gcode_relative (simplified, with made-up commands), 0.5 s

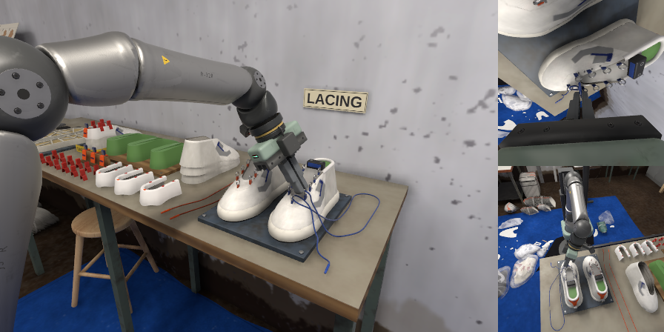R 591 -123 116, 22 -44 -87, 90 -24 35, 3. Base. Camera 69 -349 374, 77 52 -36, 56 -83 0

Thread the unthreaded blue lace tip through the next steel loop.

G91 G1 X1.0 Y2.1 Z-2.8 A-0.2 B0.1 C-0.2 S0.5
